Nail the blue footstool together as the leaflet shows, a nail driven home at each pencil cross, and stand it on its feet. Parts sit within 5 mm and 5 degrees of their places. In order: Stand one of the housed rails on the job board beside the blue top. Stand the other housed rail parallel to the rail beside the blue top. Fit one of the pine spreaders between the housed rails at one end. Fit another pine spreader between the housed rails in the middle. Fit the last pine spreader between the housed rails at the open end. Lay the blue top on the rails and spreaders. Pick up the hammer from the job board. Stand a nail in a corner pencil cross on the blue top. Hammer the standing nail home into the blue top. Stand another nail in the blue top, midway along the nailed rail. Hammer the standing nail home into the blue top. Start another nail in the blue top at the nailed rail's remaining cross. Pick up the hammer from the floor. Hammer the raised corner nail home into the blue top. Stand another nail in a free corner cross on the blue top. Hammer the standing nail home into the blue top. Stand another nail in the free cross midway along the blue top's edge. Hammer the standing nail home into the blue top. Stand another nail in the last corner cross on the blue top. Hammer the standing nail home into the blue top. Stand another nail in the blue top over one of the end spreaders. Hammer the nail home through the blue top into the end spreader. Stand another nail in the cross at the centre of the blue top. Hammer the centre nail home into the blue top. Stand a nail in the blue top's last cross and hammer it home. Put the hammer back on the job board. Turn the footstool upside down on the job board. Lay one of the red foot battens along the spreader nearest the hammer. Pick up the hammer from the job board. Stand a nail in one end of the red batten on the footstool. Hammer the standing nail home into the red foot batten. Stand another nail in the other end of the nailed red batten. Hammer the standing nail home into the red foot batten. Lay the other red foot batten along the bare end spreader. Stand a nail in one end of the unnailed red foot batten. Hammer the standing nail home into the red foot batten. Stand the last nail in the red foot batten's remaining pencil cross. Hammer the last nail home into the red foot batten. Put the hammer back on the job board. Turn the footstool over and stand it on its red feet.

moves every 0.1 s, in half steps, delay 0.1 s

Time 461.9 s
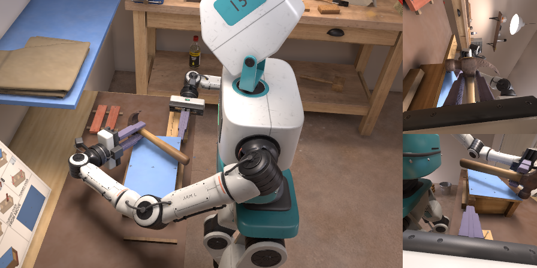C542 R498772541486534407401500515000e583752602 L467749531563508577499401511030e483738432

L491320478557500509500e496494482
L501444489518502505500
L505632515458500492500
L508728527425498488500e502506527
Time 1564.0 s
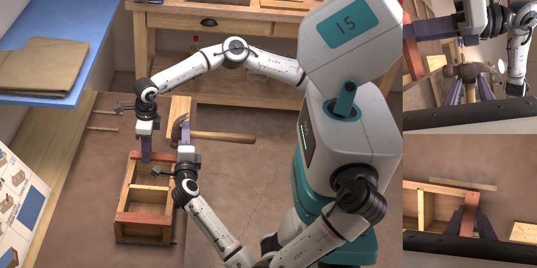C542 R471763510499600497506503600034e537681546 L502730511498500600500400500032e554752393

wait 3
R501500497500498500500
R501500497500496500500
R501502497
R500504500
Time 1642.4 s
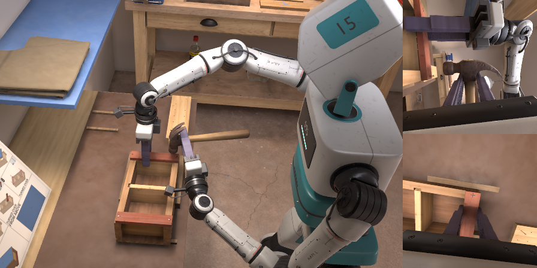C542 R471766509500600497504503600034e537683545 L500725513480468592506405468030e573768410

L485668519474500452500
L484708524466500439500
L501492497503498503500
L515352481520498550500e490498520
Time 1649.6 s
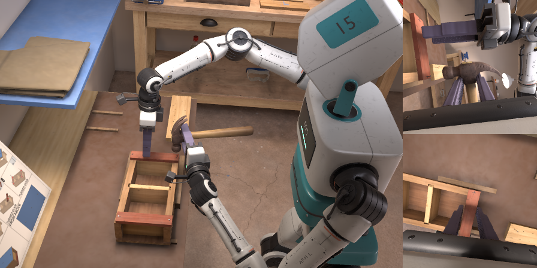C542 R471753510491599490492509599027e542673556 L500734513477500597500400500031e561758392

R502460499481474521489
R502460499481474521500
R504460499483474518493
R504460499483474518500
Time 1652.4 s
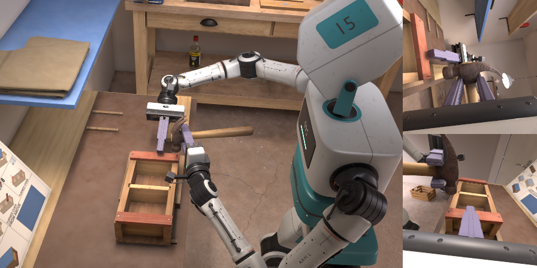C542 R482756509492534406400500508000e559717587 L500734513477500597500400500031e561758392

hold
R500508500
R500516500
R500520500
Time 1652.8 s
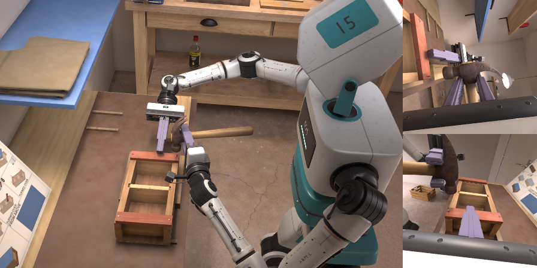C542 R482757509492534406400500508000e559718587 L500734513477500597500400500031e561758392

R501526502
R503534501
R503542503
hold
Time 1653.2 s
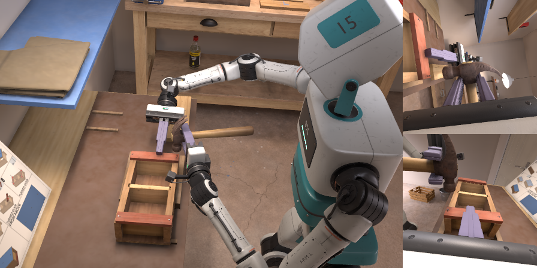C542 R481757509492531405400499508000e559719586 L501734513477500597501400500031e562758392

R505542503
hold
hold
L497470503523504512500e527532538
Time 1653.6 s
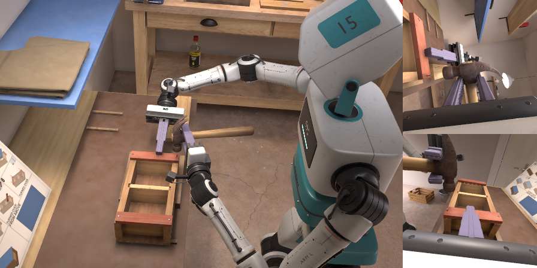C542 R481757509491530405400498509000e559720586 L501734513477500597501400500031e562758392

L494442502543504524500e559562594
L491438499548502527500e568558623
L493460498531500518500e541530583
L494510502508498498500e518510524
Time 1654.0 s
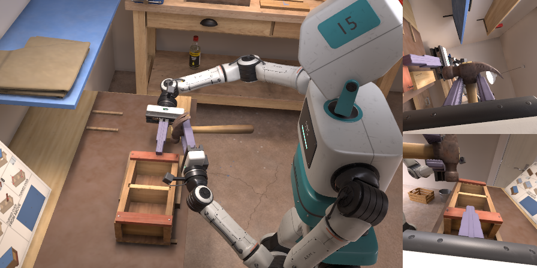C542 R481757509491530405400499509000e559720586 L500723513482469593516405472031e573768412

L485646517478500457500e517506474
L479734528462500432500
L494552506491500486500
L510364484521500546500
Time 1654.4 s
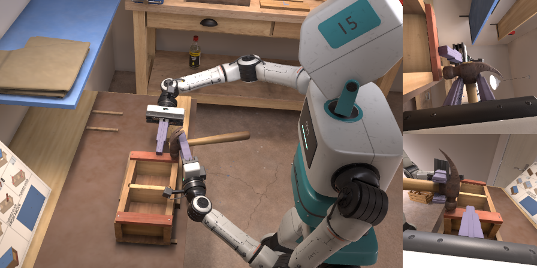C542 R482757509491530405400498508000e559720586 L498744515475485596493402482031e575768408

L507334481530500549500
L505440494509500514500
L488634514479500460500
L479732526462500434500e511504463
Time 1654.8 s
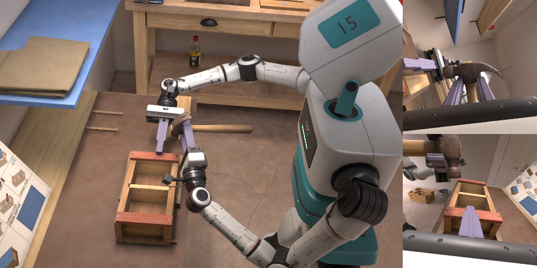C542 R481757509491530405400498509000e559720586 L500728513480472594511404474031e574769410

L493550504494500487500e503502489
L510362484521500548500e490496522
L507332483530500547500
L505438494509500514500
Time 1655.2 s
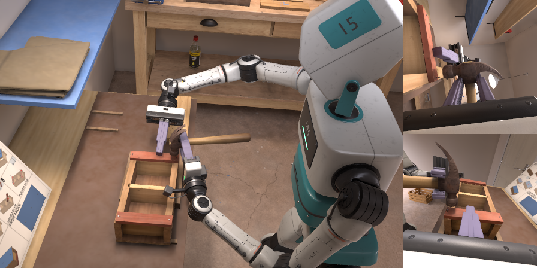C542 R481757509491529405400499509000e559720586 L500726513480470593513405472031e573768412

L488636514480500462500
L479734526462500434500
L493550504493500485500
L509362482521500546500
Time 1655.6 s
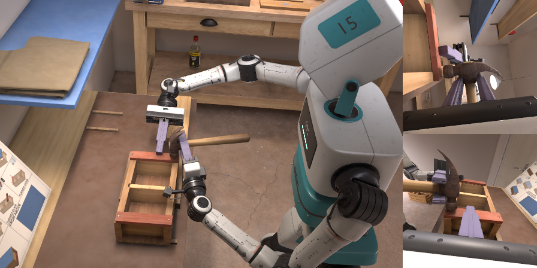C542 R482757509491530405400498508000e559720586 L498744515475485596493402483031e575769409

L507332481530500549500
L505438494509500516500e489496504
L486634515480500462500e512504471
L477732526464500432500e514504464
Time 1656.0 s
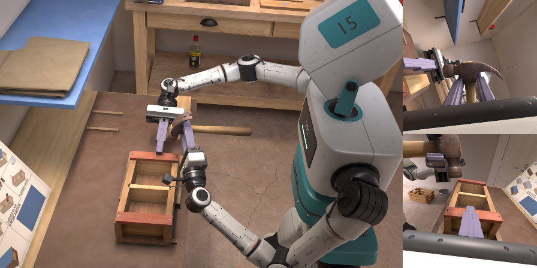C542 R481757509491530405400498509000e559720586 L500728513480472594511404474031e574768409

L493550504493500485500e506502494
L512362484521500546500e492498521
L507332483530500549500
L505438494509500516500
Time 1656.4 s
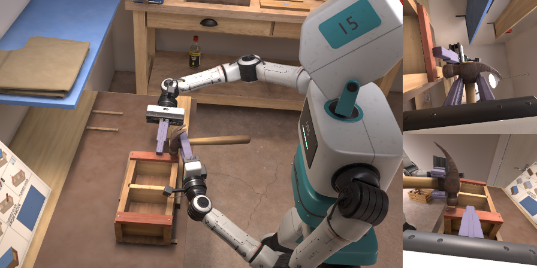C542 R481757509491530405400499509000e559720586 L500727513481470593512405472031e573768412

L488636514480500462500
L479734526462500432500
L493550504493500485500
L509362482521498548500e490496520
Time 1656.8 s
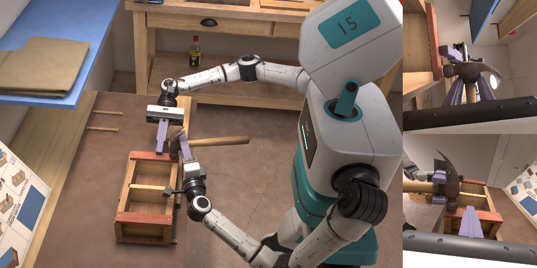C542 R482757509491530405400498508000e559720586 L498744515476485596492402483031e575769408

L507332483530500549500
L505438494509500514500
L488636514479500460500
L479734526462500434500
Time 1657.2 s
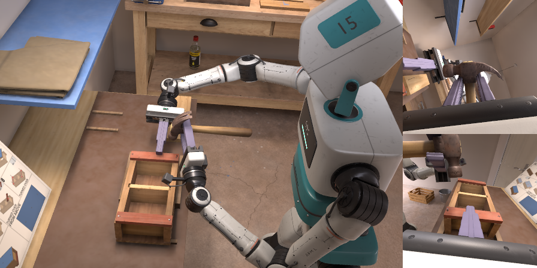C542 R481757509491530405400498509000e559720586 L500728513480472594511404474031e574768409

L493550504494500487500
L509362482521500546500
L507332481530500549500
L505438494509500516500
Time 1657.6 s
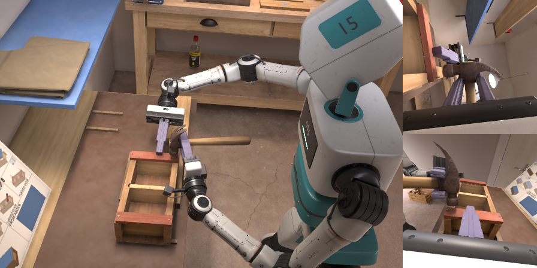C542 R481757509491530405400499509000e559720586 L500727513481470594513405473031e573768412

L486634515479498460500e512504471
L477734526464500432500e510504459
L493550504494500487500e506502492
L512362484521500548500e493498523
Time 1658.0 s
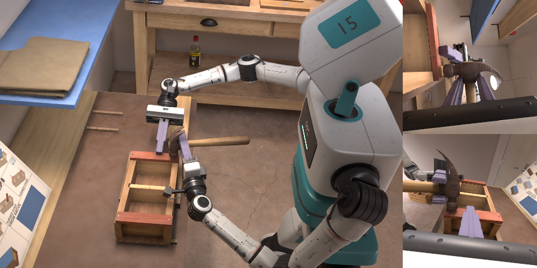C542 R482757509491530405400498508000e559720586 L498744515475485596492402482031e574768408

L507332483530500549500
L505440494509500514500
L488636514479500460500
L479734526462500434500
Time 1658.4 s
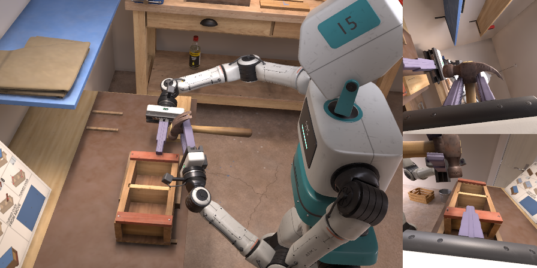C542 R481757509491530405400498509000e559720586 L500728513480472594511404474031e574769409

L493550504494500487500
L509366482518500545500
L506364486506500534500
L508474498467500496500
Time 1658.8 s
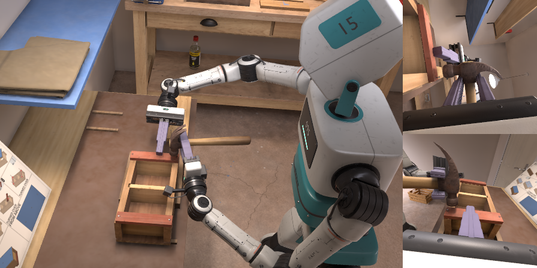C542 R481757509491530405400499509000e559720586 L500728513480473594511404475031e571767408

L501550497457498476500e443452413
L495532497474498485500
L496508499
L498500501
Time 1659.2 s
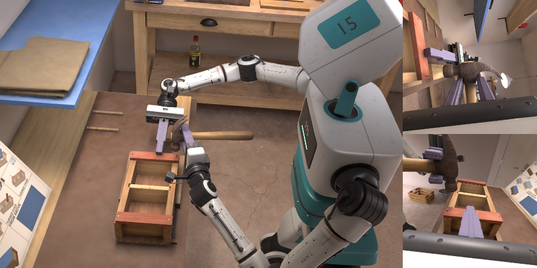C542 R481757509491530405400499509000e559720586 L500734513477500597500400500031e564761396

hold
hold
L496500501499500498500
L494502502
hold
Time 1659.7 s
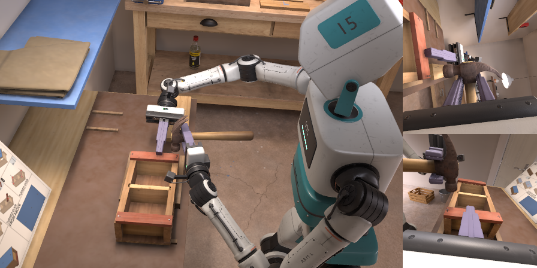C542 R481757509491530405400499509000e559720586 L500734513477500597499400500031e563761396

L494502500
hold
hold
hold
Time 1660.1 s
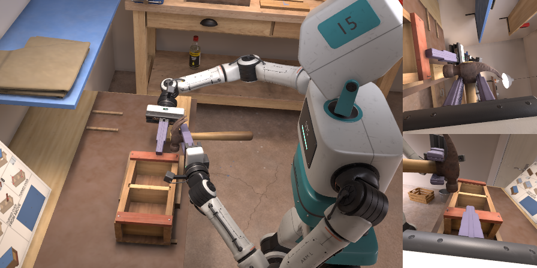C542 R481757509491530405400499509000e559720586 L500734513477500597499400500031e563761396

L501464502528502510500e534530540
L503428501555504522500e569556600
L499434498553500521500
L497468497528498510500
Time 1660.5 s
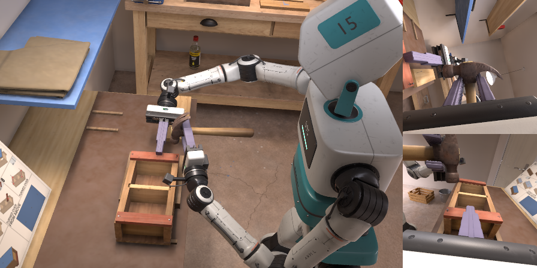C542 R481757509491530405400499509000e559720586 L501723513481469593511405471031e573768412

L490560507496498482500
L481708525466500439500
L485684519471500448500
L502438493512500517500
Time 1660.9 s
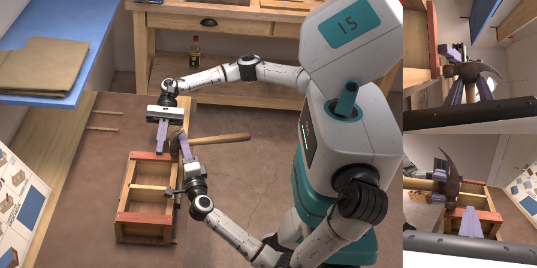C542 R482757509491531405400498508000e559720586 L499744515474482595489403479031e577770410

L511344482523500552500
L507354483523500539500
L498520501496500493500
L480702523469500443500e514504464
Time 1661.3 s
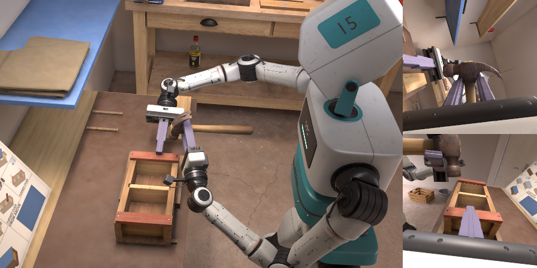C542 R481757509491530405400498509000e559720586 L500727513479471593507404472031e575769412

L481682521473500448500e509502470
L502436493512500517500e497500511
L511342482523500552500e485496526
L505352484525500540500e484494528
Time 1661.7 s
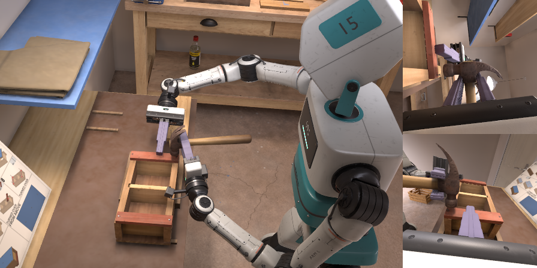C542 R481757509491530405400499509000e559720586 L500728513479471593506404472031e575769412

L497520503498500494500e503500495
L480702523469500443500
L483680520473500448500
L502436493512500517500
